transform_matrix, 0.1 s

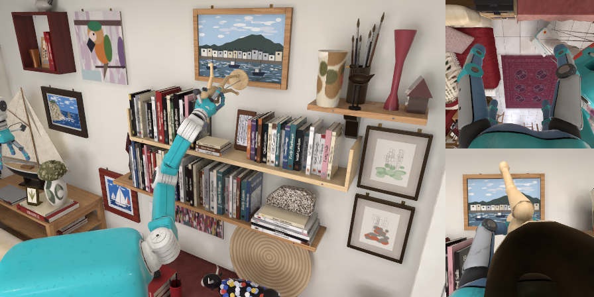R 339 -535 1185, 62 -62 49, -25 -74 -62, 20, tips 0 -15 120, 14 0 122, 0 19 122, -19 0 120. L 457 282 935, 0 0 -100, 0 -100 0, 126, tips 0 73 123, 73 0 123, 0 -73 123, -73 0 123. Camera -906 -246 1450, 90 -23 -36, -24 -97 0
right matrix: -0.749 -0.246 0.616 0.339 -0.262 -0.744 -0.615 -0.535 0.609 -0.622 0.493 1.185; gripper: 0.020; thumb: 0.000 -0.015 0.120; index: 0.014 0.000 0.122; middle: 0.000 0.019 0.122; ring: -0.019 0.000 0.120
left matrix: 1.000 0.001 0.000 0.457 0.001 -1.000 0.000 0.282 0.000 0.000 -1.000 0.935; gripper: 0.126; thumb: 0.000 0.073 0.123; index: 0.073 0.000 0.123; middle: 0.000 -0.073 0.123; ring: -0.073 0.000 0.123

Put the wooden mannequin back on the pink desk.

right matrix: -0.698 -0.131 0.704 0.364 -0.364 -0.782 -0.506 -0.494 0.617 -0.609 0.499 1.176; gripper: 0.005; thumb: 0.000 0.010 0.101; index: -0.022 0.000 0.085; middle: 0.000 -0.023 0.085; ring: 0.021 0.000 0.086
left matrix: 1.000 0.001 0.000 0.457 0.001 -1.000 -0.001 0.282 0.000 0.001 -1.000 0.935
